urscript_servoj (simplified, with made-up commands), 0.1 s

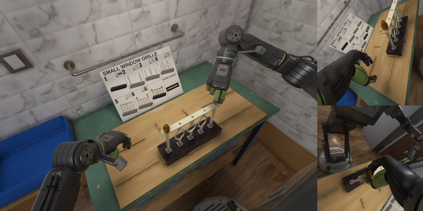R joints 75 35 -54 91 114 -104 -66, 421 -124 257, 1 1 -100, -61 79 0, 16, tips 15 33 124, 24 63 125, 5 65 125, -10 43 56, -22 41 51. L joints 81 79 -76 113 100 -59 -14, 435 295 211, -1 -1 -100, -70 71 0, 40, tips 15 -19 124, 24 -75 125, 6 -74 125, -10 -40 66, -22 -39 59. Torso joints 450. Base. Camera 132 265 731, 61 -27 -74, -49 -87 -10
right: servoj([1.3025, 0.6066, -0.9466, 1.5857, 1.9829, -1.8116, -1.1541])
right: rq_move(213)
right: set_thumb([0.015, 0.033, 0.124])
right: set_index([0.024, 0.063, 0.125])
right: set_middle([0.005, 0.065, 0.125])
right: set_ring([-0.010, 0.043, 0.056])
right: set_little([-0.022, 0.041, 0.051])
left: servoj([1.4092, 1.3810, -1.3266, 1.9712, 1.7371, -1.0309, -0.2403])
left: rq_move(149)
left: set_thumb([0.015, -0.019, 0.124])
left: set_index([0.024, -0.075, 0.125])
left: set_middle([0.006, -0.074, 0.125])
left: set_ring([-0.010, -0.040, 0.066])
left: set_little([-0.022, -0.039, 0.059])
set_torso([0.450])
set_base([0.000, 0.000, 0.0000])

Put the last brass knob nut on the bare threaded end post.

right: servoj([1.3030, 0.6020, -0.9484, 1.5760, 1.9791, -1.8125, -1.1598])
right: rq_move(252)
right: set_thumb([0.016, 0.057, 0.114])
right: set_index([0.022, 0.050, 0.120])
right: set_middle([0.005, 0.051, 0.119])
right: set_ring([-0.011, 0.042, 0.056])
right: set_little([-0.021, 0.042, 0.052])
left: rq_move(148)
left: set_little([-0.021, -0.039, 0.059])
set_base([0.000, 0.000, -0.0002])
